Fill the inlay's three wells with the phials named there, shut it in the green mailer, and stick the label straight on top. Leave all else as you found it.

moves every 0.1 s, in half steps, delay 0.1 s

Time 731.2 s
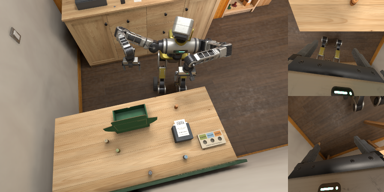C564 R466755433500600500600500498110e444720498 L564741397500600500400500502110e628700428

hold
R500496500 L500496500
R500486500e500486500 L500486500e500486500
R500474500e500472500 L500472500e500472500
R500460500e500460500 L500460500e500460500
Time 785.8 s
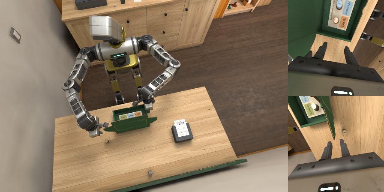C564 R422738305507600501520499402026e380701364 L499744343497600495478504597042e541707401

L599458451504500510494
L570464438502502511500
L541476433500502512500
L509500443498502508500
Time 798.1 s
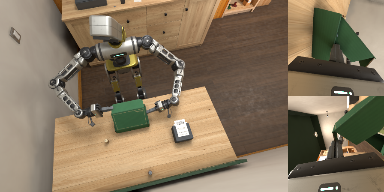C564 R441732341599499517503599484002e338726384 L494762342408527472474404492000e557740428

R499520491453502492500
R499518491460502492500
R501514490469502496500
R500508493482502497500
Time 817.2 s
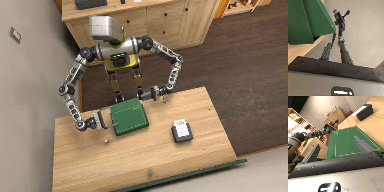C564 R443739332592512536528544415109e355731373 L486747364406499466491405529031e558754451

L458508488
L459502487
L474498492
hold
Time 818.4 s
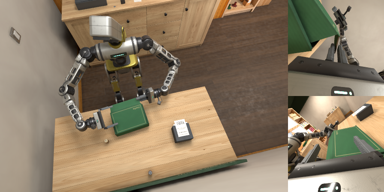C564 R443739331592512536528544415109e355731373 L477749362406498466489407536011e554758447

hold
L500500500500500500497
hold
L500500500497500499500
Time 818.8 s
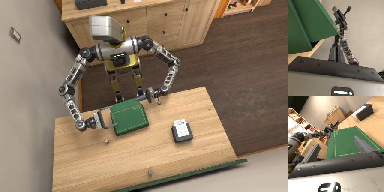C564 R443739331592512536528544415109e355731373 L477749361406498466489407535003e554758447

L501498497489500497500
L502496492481500495500
R498502501494500499500 L503494489476500491500
R499506503486500497497 L504494488473500491500
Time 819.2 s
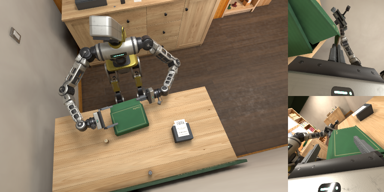C564 R443739331592512536528544415109e355731373 L477749361406498466487410542002e553759446

R498508504482500494500 L504496488471500492500
R498508504481498493500 L503498489471500492500
R498510504482498494497 L503500489471500492500
R499510503481500495494 L502502492471500492500e491508494
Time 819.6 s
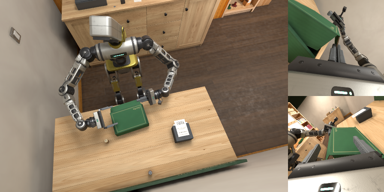C564 R442741332593513535530533410106e354732374 L478748358406498467481421558002e551761444

R498510504481500495500 L502502492471500492500
R498510504482500494496 L502502492472500493500
R499512503482500494500 L504500491472500493500
R499514503481500493496 L502502492478500495500
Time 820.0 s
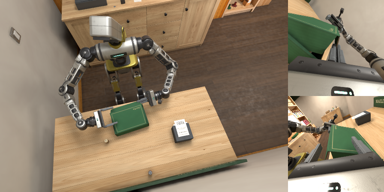C564 R442743333593514534531519407096e352733376 L478749356405498467476435573002e549762443

R499512503482500494500e493502507 L501500494486500497500
R499510503485500495500
R499506503491500496500
R500502500497500499500
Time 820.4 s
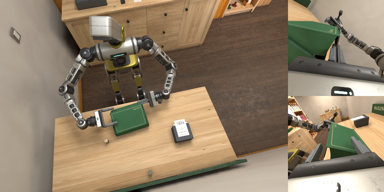C564 R442745333594514532531506405092e351735377 L479749355405498468475444579002e548763442

hold
R500500500
hold
hold
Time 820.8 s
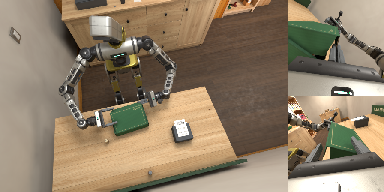C564 R442746333594514532531504405092e351735377 L479749355405498468475444579002e548763442

hold
R501506497506500501518 L500502500493500500500
R503514493509502504500 L500506500487500498500
R504518491512502504500 L500508500487500498500
R504516491511502503500 L500506500489498497500
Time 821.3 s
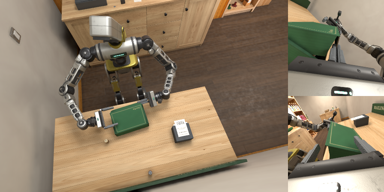C564 R442747333594514532531508405110e352735376 L479750355405497468474447581002e547764442

R504514495 L500504500
R502514499500500500495 L498502501496500500500
R499510503497500499500
R499508503497500499493 L500498500
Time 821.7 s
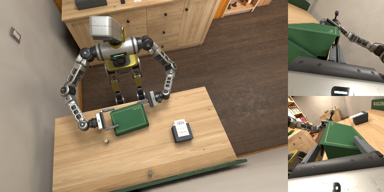C564 R443750331594514532530513405107e354736376 L479751355405497468473451583002e546765442

R498506501498500501493
R500506500
hold
hold
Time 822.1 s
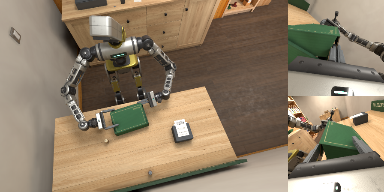C564 R443750332594513531530511405101e354737376 L479751355405497468473452584002e546765442

R500506500501500502507 L499496503
L500496504501500502511
hold
hold
hold
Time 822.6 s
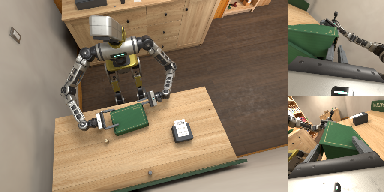C564 R443751332594513531530511405100e354737376 L479750356405497468473452583013e547765443

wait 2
L503500501
L516500507
L533500512503500501500
L543502516506500501500e524486523
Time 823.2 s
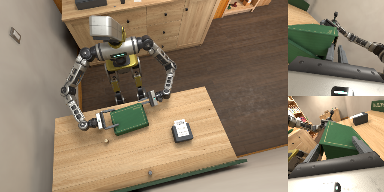C564 R443751332594513531530511405100e354737376 L481750357405497468473452583013e547765444

L543502516506500501500
R501506497498500501500 L527500509
R501508494497500502490
R502508492496500500500
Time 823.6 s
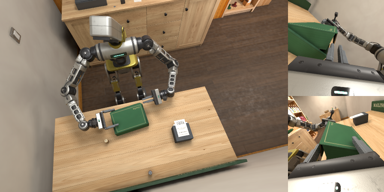C564 R443751332594513532531509405100e354737376 L488750360405497468474449582013e551762448

R502508492
R501506494498502501495
R502506492498502501500
hold
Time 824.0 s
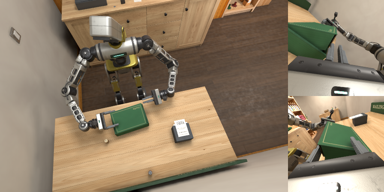C564 R443751330594513531530506405088e355737375 L488750360405497468474449582013e551762448

hold
hold
R501504497501502502494
hold
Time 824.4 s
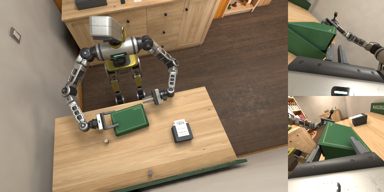C564 R443751330594513531530506405085e356737375 L488750360405497468474449582013e551762448

R499504498
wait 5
R498514504492500498500
R497522507481500495500
R495526508476500496500
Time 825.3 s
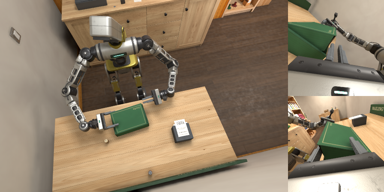C564 R443753330594513530531501405084e355738376 L488750360405497468474449582013e551762448

R495524510476502496500
R488514526481500495500
R482502544486498497511
R482506539497498499500
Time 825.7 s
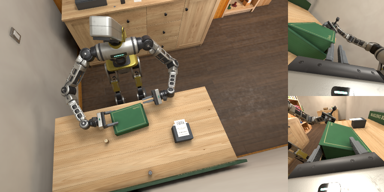C564 R442756334595513528530484406084e352741379 L488750359405497468474449582013e551762448

R490516525507500503514
R496524512512500504500
R496524509515500505500
R497520507516500507500
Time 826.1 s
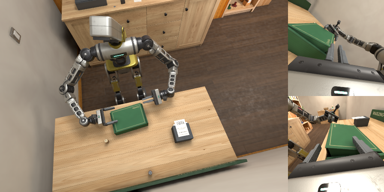C564 R440759339595513529530488405102e347741383 L488750359405497468474449582013e551762448

R498518504517498508500e502494496
R499516503515498505500e504494495
R499514503509500504503
R500514500505500504503
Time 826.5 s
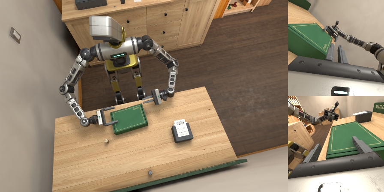C564 R439761340594513530531498405101e347741382 L488750360405497468474449582013e551762448

R499516498
hold
hold
hold
